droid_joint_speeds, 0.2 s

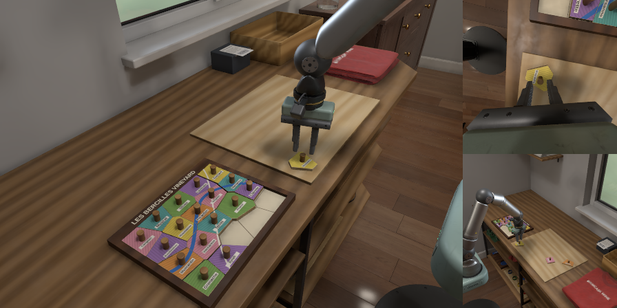R joints -1 22 13 118 -7 40 -89, 467 86 60, 0 0 -100, 96 29 0, 29. Torso joints 405. Camera 175 723 555, 51 -62 -60, -79 -61 -4

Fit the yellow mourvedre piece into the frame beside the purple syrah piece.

[-0.02, 0.07, -0.01, 0.02, -0.03, -0.09, 0.03, 0.74, 0.000]
